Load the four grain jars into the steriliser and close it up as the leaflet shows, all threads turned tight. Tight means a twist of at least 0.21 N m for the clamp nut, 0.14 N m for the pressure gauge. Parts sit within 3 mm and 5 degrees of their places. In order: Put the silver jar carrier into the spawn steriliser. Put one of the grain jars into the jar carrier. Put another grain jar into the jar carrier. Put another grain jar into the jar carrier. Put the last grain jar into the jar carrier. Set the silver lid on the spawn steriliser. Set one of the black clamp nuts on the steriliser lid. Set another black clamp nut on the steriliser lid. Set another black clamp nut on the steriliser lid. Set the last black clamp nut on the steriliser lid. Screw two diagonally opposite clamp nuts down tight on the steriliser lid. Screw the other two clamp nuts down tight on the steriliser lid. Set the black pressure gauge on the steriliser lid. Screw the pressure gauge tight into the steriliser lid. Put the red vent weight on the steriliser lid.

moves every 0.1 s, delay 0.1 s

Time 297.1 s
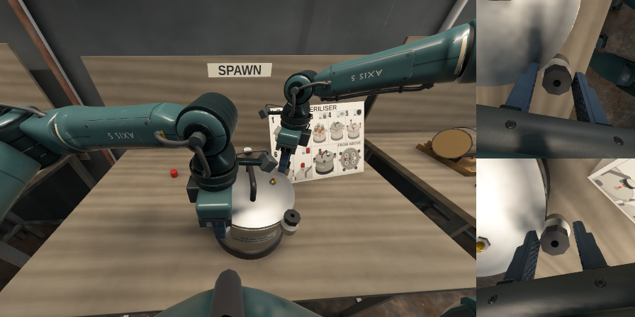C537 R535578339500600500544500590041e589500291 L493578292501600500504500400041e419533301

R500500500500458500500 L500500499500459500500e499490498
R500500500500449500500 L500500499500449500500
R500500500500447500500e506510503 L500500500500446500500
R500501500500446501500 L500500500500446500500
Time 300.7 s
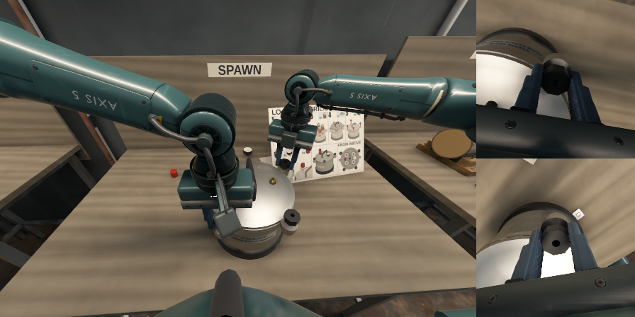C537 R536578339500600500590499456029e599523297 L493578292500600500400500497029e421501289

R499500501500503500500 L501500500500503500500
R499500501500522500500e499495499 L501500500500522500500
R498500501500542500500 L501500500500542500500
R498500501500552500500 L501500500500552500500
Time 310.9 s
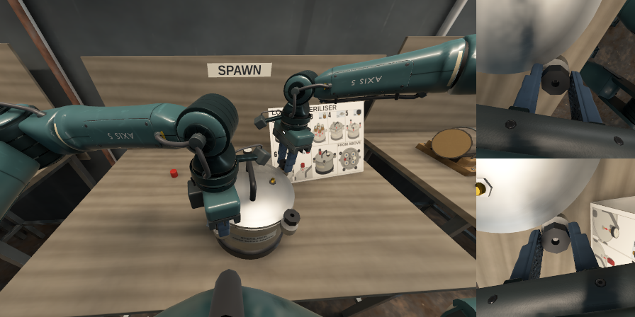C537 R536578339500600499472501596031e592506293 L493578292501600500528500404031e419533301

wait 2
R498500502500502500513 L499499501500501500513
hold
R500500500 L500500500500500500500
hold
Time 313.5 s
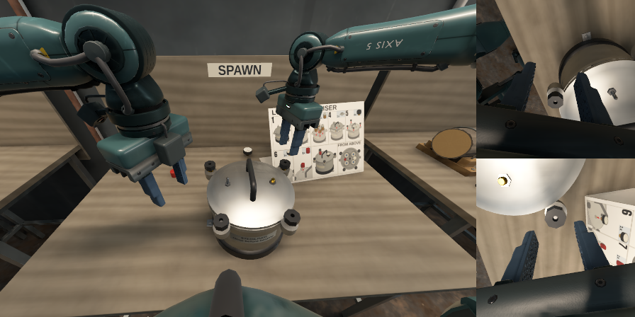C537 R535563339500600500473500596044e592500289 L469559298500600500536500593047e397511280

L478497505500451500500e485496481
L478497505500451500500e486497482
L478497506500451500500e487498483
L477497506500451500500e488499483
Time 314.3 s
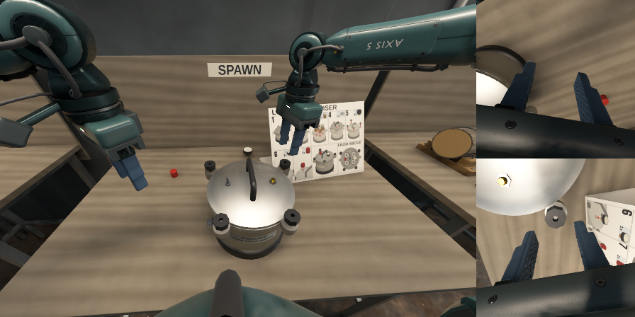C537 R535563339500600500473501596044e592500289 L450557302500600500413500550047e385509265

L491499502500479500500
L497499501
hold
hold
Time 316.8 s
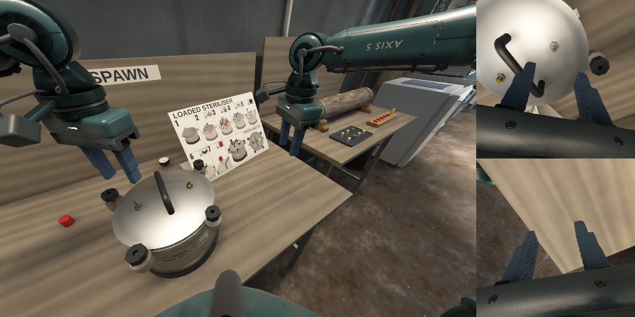C537 R535563339500600500473500596044e592501290 L446556304500600500402500518047e384509262

R491499492500472500500 L490507503500473500503
R487499488500462500500 L486509504500463500500
R485499487500456501500 L484510505500457500500
R485499486500454501500 L483511505500454501500e494502490
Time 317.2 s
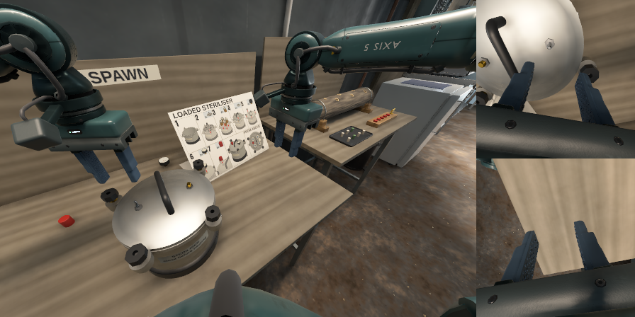C537 R532563336500600500442501582044e592502290 L442559305500600500401500486050e382510261

R485499486500453501500 L483512505500453501500e495501490
R485499486500453500500 L484511505501454500500e495503491
R484498486500453500500 L483511505501455500500e494505492
R484499486500453501500 L483511505500454500500e495504493
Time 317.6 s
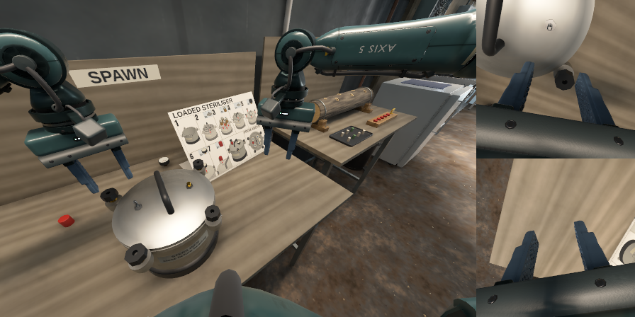C537 R526562330500600500404500527044e591504293 L435563307500600500431500427050e379511257

R485499487500454501503 L484511505500455500500
R485499486500454501500e493503505 L486510505500460501500
R484499486500453500500 L488508504500467500500
R484499486500453500500 L493504502500480500500
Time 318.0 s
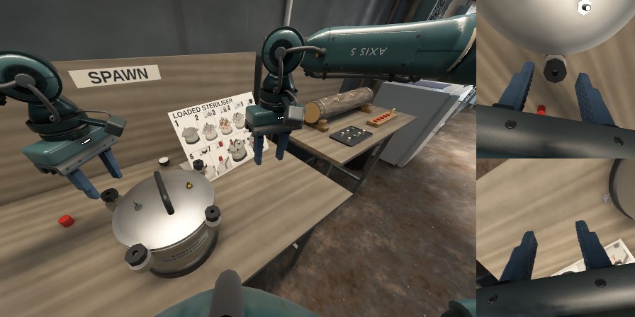C537 R519562324500600500408500460047e589506295 L428568309500600500489500401050e377514254

R485499487500454501500
R486499487500454501500 L500500500
R485499486500453500500e490504507
R484499486500453500500e488503506
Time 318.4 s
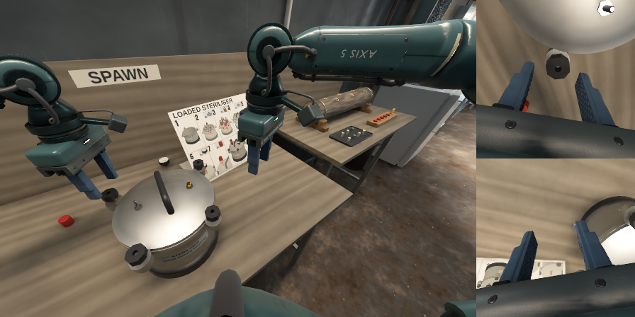C537 R512561318500600500454500411047e585509298 L427569309500600500506500400050e377514253

R484499486499453500500e488505507
R485499486499453500500e488506507
R485498487500454501500
R485499487500454501500
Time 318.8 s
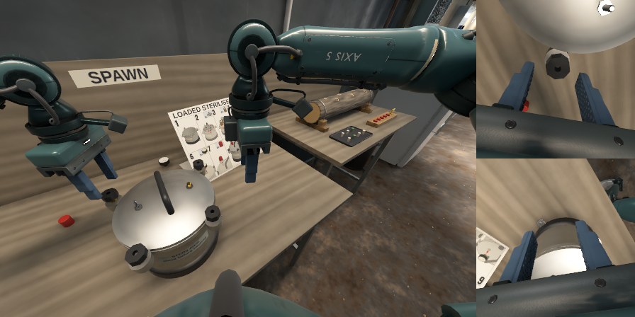C537 R506561312501600500521500402047e580511301 L427569309500600500506500400050e377514253

R484499486500453500500
R484500486500453500500
R485500487500454500500e485506506
R487501488499454500500e486506505
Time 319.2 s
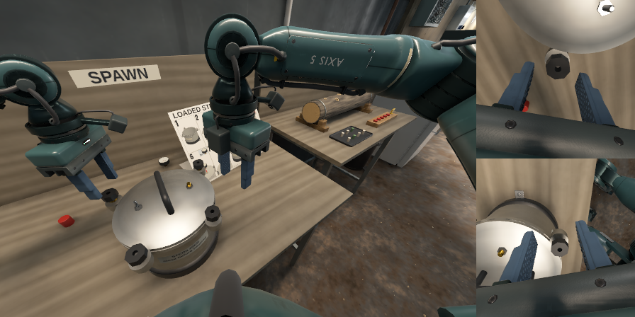C537 R499560306500600500578500438047e574514304 L427569309500600500506500400050e377514253

R487502488499453500503e486507505
R488504489500453501500
R489505490500454501500
R490507492500454500500
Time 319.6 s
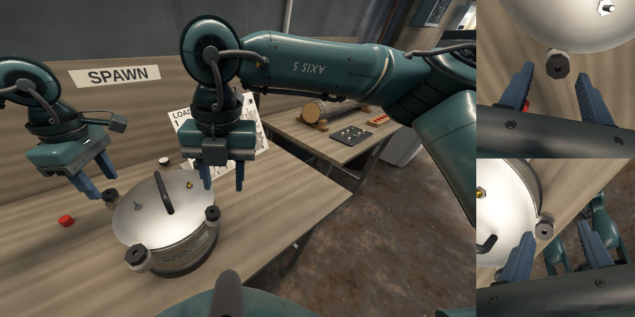C537 R493561301500600500600500501050e568517307 L427569309500600500506500400050e377514253

R491508493500453500500
R493511494500453500500
R495513495500454500500e493513504
R497514497500459500500
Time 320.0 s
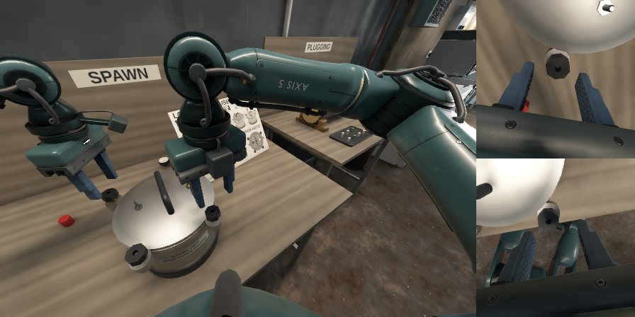C537 R490564298500600500577500564050e563524309 L427569309500600500506500400050e377514253

R498512498500466500500
R499508499499480500500
hold
hold
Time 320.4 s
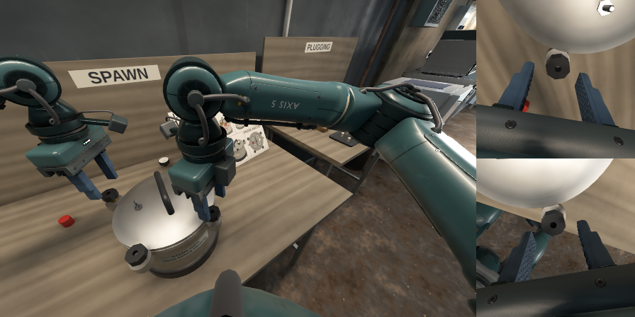C537 R488569297500600500539500592050e561528310 L427569309500600500506500400050e377514253

hold
R498509500501499500497 L500502500500493500500
R496518500501498500496 L501504499500486500500
R497523500500498500497 L501505499500483500500
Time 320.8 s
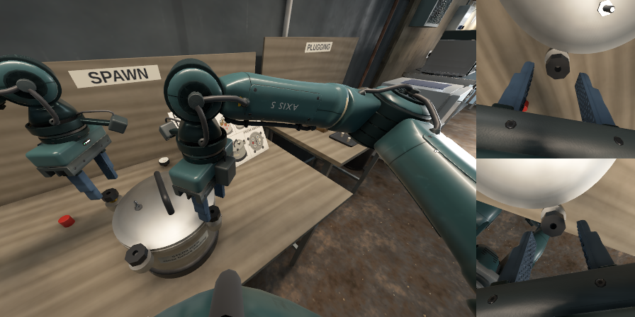C537 R488571297500600500538500593047e561529310 L427570309500600500509500400050e377514253

R499520500 L500506499500483500497
R500513500 L500508499500483500500
L500511499500485500496
L500515500500491500497
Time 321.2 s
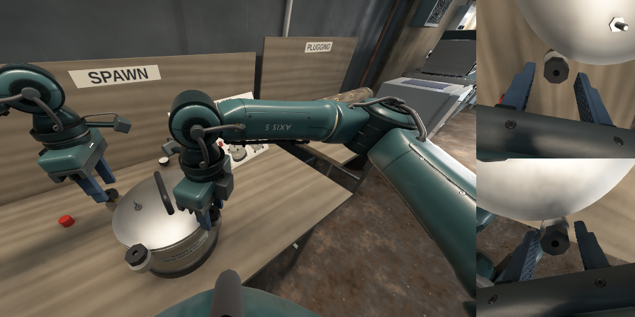C537 R487579297500600500536500593044e561534311 L427572309500600500534500406047e376515253

L500518500e498510504
L500512500e498509503
hold
L501500500
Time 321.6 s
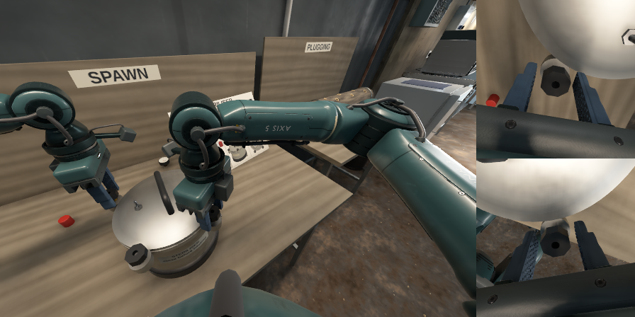C537 R487579297500600500536500593044e561534311 L427578309500600499541499409044e376518254

R500500500500500500496 L500500500501500500496
L500500500
R500500500500500500496 L500500500500500500496
hold
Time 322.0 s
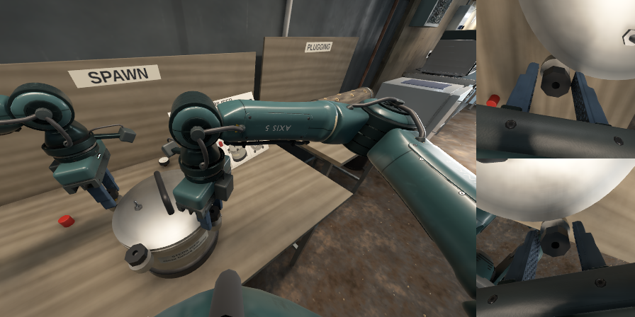C537 R487579297500600500536500593040e561534311 L427578309500600501541500409040e375518254

R500500501500500500496 L500500500500500500496
hold
R500500500500500500496 L500500500500500500496
hold
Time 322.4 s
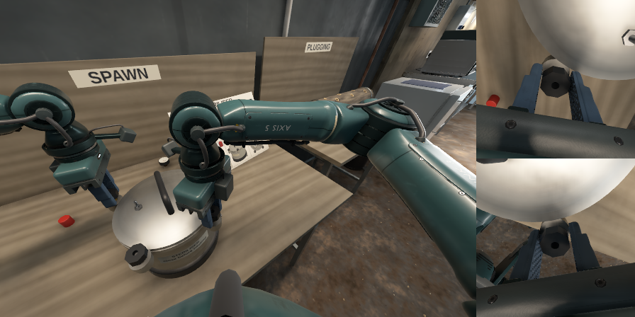C537 R487579297500600500536500593032e561534311 L427578309500600500541500409032e375518254

R501500501500500500496 L500500500500500501496
hold
hold
hold
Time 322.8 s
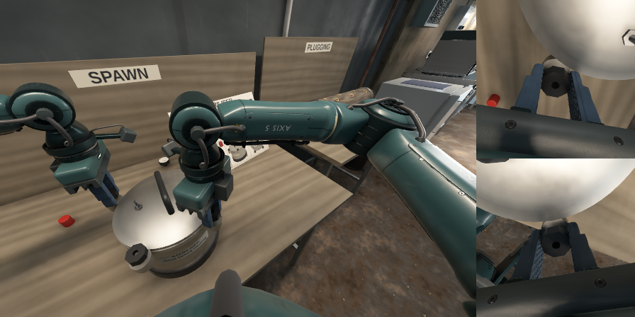C537 R487579297500600500536500593029e561534311 L427578309500600500541500409029e376518254

R500500501501522500500 L500500500500523500500
R500500501501543500500 L500500500499546500500
R500500501500553500500 L500500500499555500500
R500500500500553500500 L500500501500556500500e500502501
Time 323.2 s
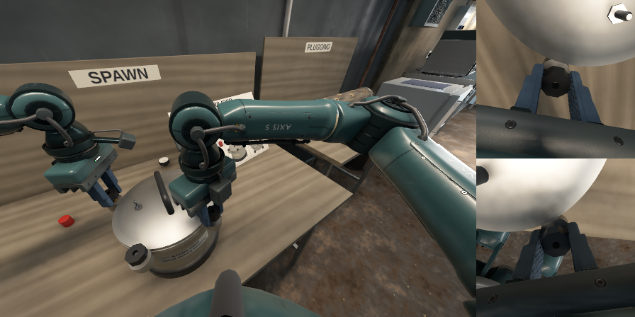C537 R487579297500600500569500572029e561533311 L427578309500600500501500400029e375519254

R500500500501554500500 L500500501500557500500
R500500500500553500500e501489498 L500500501500556500500
R499500499500553500500 L500500501500556500500
R499500499500553500500 L500500501499556500500
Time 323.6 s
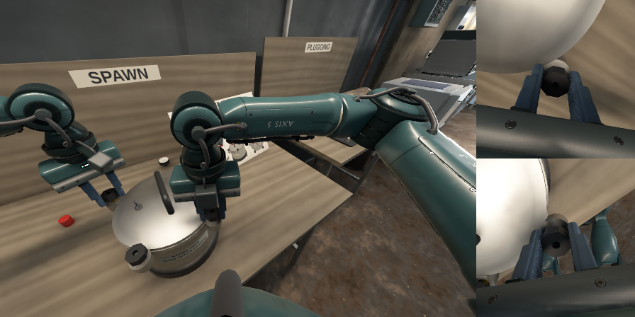C537 R488579297500600500600500503029e562529311 L427579308500600500428500431029e375521255

R498500499500554500500 L500500502499557500500e501501503
R498500499500554500500 L501500502500557500500
R498500499500554500500 L501500502500557500500
R497499500500554500500 L501500502500557500500
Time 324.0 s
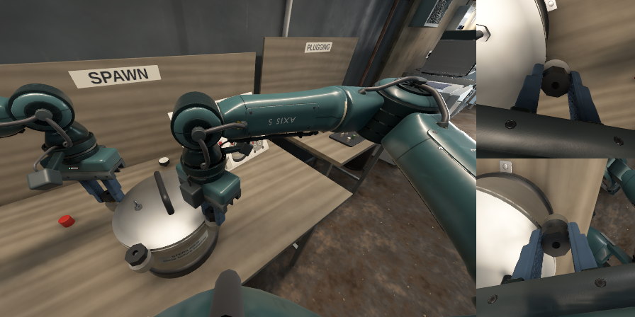C537 R488579297500600500573500432029e562526310 L427579308500600500400500506029e374522255

R497499500500553500500 L501500502500557499500e500501501
R497499500500553500500 L502499502500557499500
R496499500501553500500e498486496 L502499502500556499500
R496499501501554500500e498485495 L502499502500557499500
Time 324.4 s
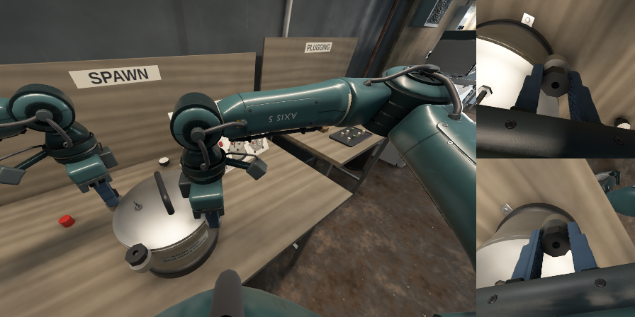C537 R488579297501600500505500400029e562522309 L426579308499600500436500577029e374524255

R496499501501554501500e498485495 L502499501500557499500
R496499502501553501500 L502499501500556499500
R496499502501554501500 L502499501499557499500
R497499502502554501500 L502499501499557499500e501500502
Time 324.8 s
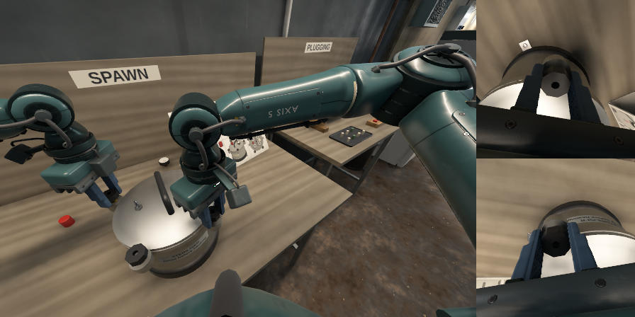C537 R488579296501600499433500425029e562516307 L426579309499600501513500599029e374526255

R497499503502554500500 L502499500499557499500
R497499503501554500500 L502499500499557500500
R497499503501553500500 L502499500499557500500
R498499503502553500500 L502499500499556500500e501500502
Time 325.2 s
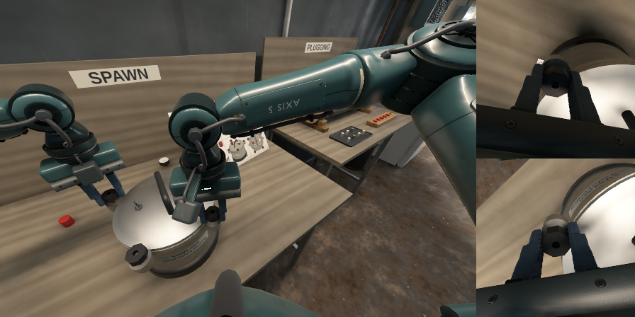C537 R488579296500600499400500494029e562510304 L427579309499600501582500558029e374527256

R498499503502554500500 L502499500499557500500
R498499503501554500500 L501499500499557500500
R499499502501554500500 L501499500499557500500e500500501
R499499502501550499500 L501499500499552500500
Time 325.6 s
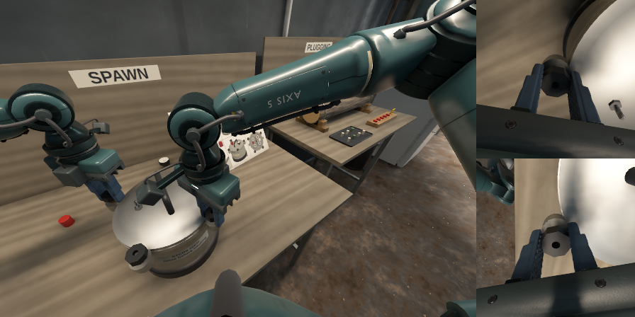C537 R487579296500600500425500566029e560504301 L427579309500600501598500479029e373528256

R499499502501532499500 L501499500499534500500
hold
R500499502500502500500 L500499500500502500500
hold
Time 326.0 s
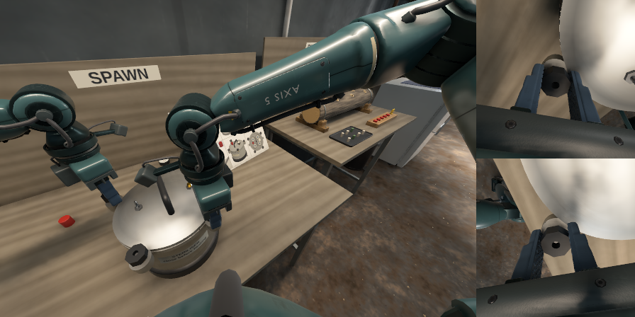C537 R487579297500600500455500589029e559500299 L427579309500600500582500443029e373528256

R500499502501500500512 L500499500500500500512
hold
R500499501500499500500
hold
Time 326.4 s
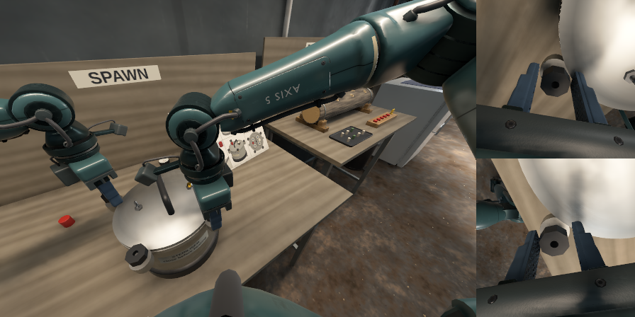C537 R487579297500600501455499589041e559500298 L427579309500600500582500442041e373528256

R500500500500496500500 L500500500500496500500
R500500500500478500500 L500500500500478500500
R500500500500458500500 L500500500500458500500
R500500500500448500500e503514508 L500500500500449500500e501496499
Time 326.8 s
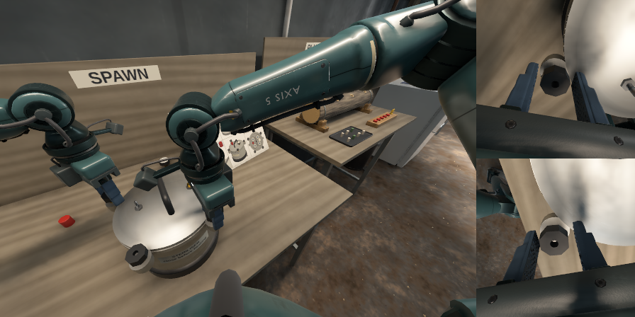C537 R487579297500600500437500578041e559501299 L427579309500600500592500461041e373528256

R500500500500446500500 L500500500500446500500
R500500500500446500500 L500500500500446500500
R500500500499446500500 L500500500500446500500e501497500
R500500500499447500500 L500500500500446500500
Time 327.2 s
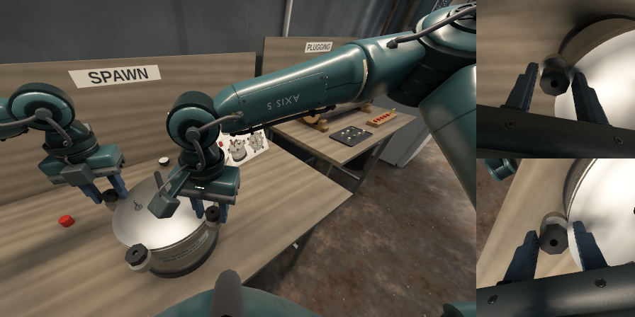C537 R487579297500600501401500511041e561507303 L427579309500600500593500537041e374527256

R500500500500446500500 L500500500500446500500
R500500500500446500500 L500500500500446500500e500497499
R500500500500446500500 L500500500501446500500
R500500500500446500500e501510504 L500500500501446500500
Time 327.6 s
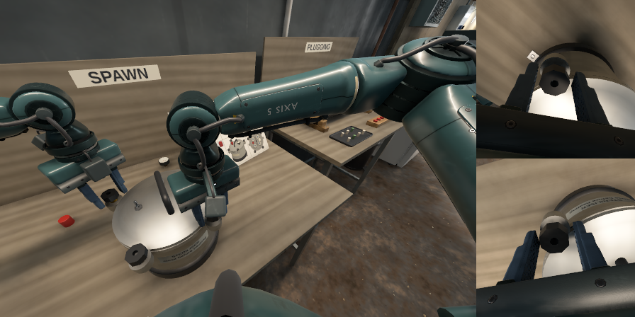C537 R487579297500600500422501438041e562514306 L427578309500600500540500592041e374526256

R500500500500446500500 L500500500500446500500
R500500500499446500500 L500500500500446500500e502494500
R500501500499446500500 L500500500500445500500
R500500500500446500500 L500500500500446500500
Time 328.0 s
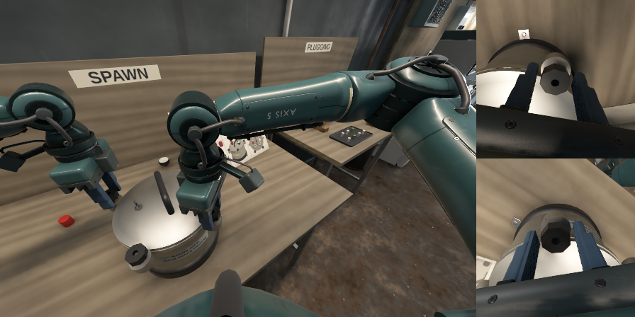C537 R487579297500600500489500401041e562519308 L427578309500600500463500593041e374524256

R500500500500446500500 L500500500500446500500
R500500500500446500500e500508502 L500500500500446500500e501496499
R500500500499446500500 L500500500500446500500
R500500500499446500500 L500499500501446500500
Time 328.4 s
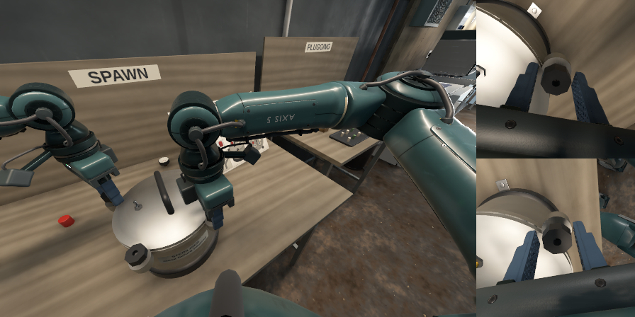C537 R487578297500600501562500422041e562523309 L427578309500600500408500540041e374523255

R500500500500446500500 L500500500500446500500
R500500500500446500500 L500500500500446500500e502494500
R500500500500446500500 L500500500500446500500
R500500500499446500500 L500500500500446501500
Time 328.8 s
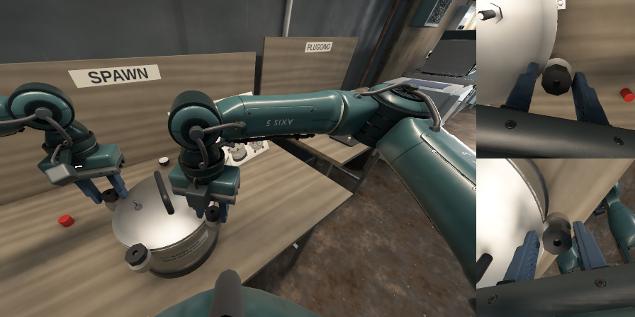C537 R487579297500600501599500489041e561528310 L427578309500600500407500463041e374522255

R500500500499449500500e499505501 L500501500500450500500
R500500501500467500500 L500500500500468500500
L500500500500488500500
L500500500
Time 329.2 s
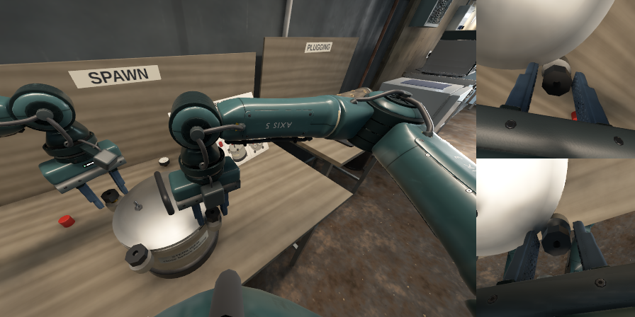C537 R487579297500600500589500545041e561530311 L427579309500600500442500418041e375521255

R500500500500500500496 L500500500500500500496
hold
R500500500500500500496 L500499500500500500496
R500500500500501500496
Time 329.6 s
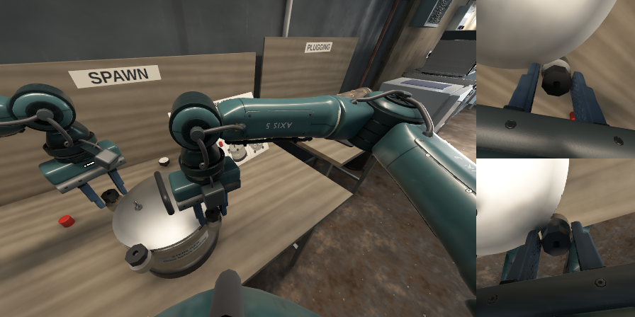C537 R487579297500600500589500546037e561531311 L427579309500600500443500418034e375521255

L500500500500500500496
R500500500500500500496
L501500501500500500496
R499500500500500500496
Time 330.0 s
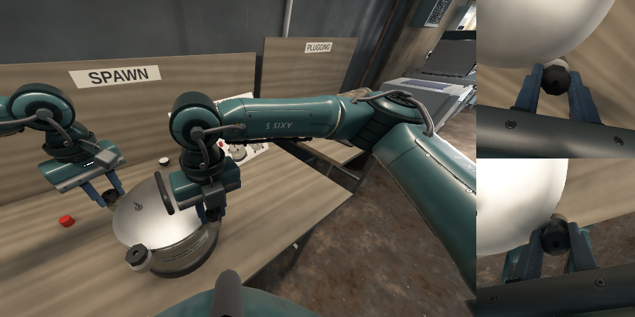C537 R487579297500600501589500545030e561530311 L427579308500600500443500418030e375521255

L501500501500500500496
hold
R499500500500503500506 L501500501500504500500
R499500500500522500500 L501500501500522500500
R499500500500543500500 L501500501500542500500e500500500
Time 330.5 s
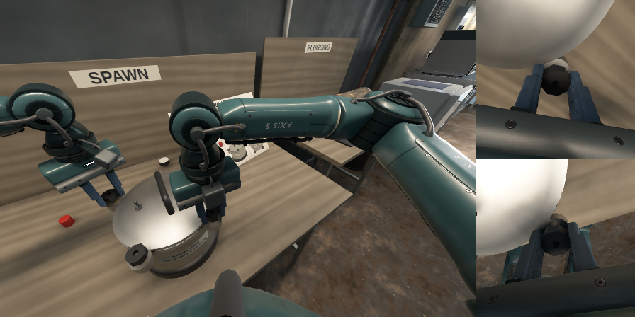C537 R487579297500600501590499544029e561530311 L427579309500600500441500419029e375521255

R499500500500554500500 L501500501500552500500
R499500500500557500500 L501500501500555500500
R498500499501557500500 L501500501500555500500
R498500499501556500500 L501500501500555500500e500501501
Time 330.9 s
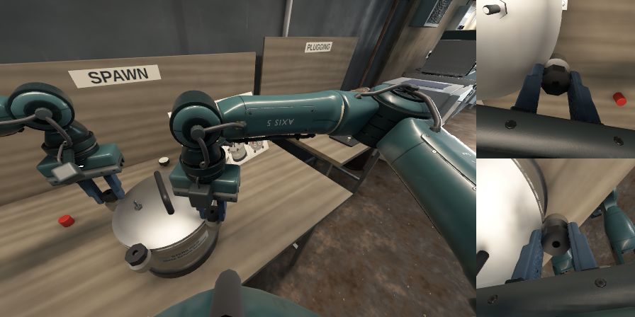C537 R488579297500600500597500476029e562528310 L427578308500600500404500474029e374522255

R498500500500556500500 L501500501500555500500
R497500500500557501500 L501500501500556500500
R497500500501557501500 L501500501499556500500
R497500500501557500500 L501500501499556500500e500502502
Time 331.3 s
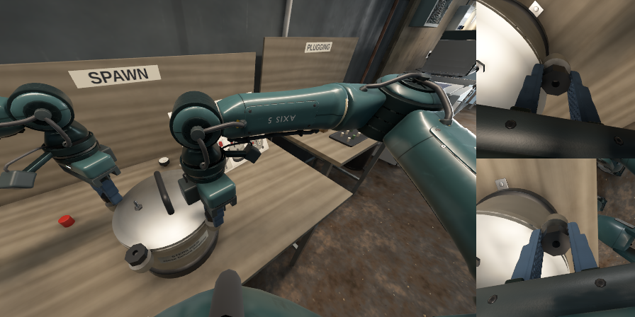C537 R488579297501600500549500413029e562524309 L427578309500600500413500550029e374524255

R496500501501557500500 L501500501500555500500
R496500501501557501500e499485495 L501500501500555499500e500500501
R496500501501556501500e499484495 L501500501500555499500
R496500502501556501500e498484494 L501500501500555500500
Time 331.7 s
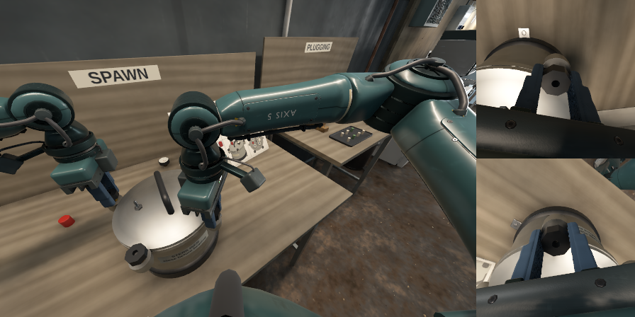C537 R488579297501600500470500405029e562519308 L427579309499600500475500597029e374525255

R497500502502557501500e498486494 L501500501499555500500
R497500502502557500500 L501500501499555500500
R497500503501557500500 L501500501499556500500
R497500503501557500500 L501500501499556500500
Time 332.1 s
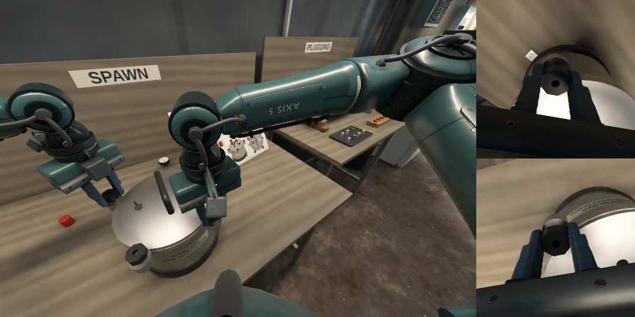C537 R488579296501600500410500456029e562513306 L427578309499600500551500586029e374526256

R498500503501557500500 L501500501499555500500e500500501
R498500503501557500500 L501500501499555500500
R498500503501557500500 L501500501499555500500
R499500503501557499500 L501500501499555500500e500500501
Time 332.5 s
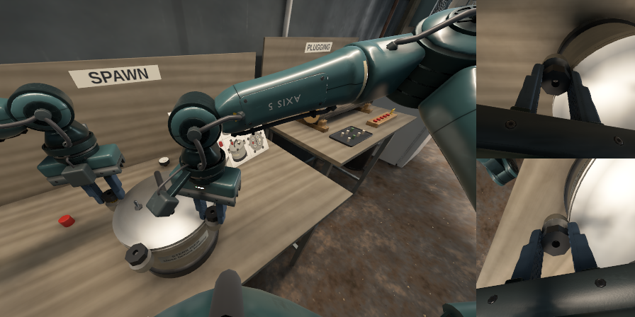C537 R488579297500600499406500535029e561507303 L427579309500600501597500524029e373527256

R499500502501557499500 L501499501499556500500
R499500502501553499500 L501499501500552500500
R499499502501534499500 L501499501500533500500
L501499501500513500500
